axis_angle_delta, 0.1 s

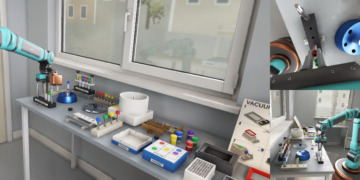R 649 153 91, 0 0 -100, 98 -20 0, 13. Camera -383 -913 533, 89 38 -26, 41 -90 10

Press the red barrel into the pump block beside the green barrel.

position: 0.0 0.0 0.0; rotation: -0.73 0.68 0.05 0.2; gripper: 0.0
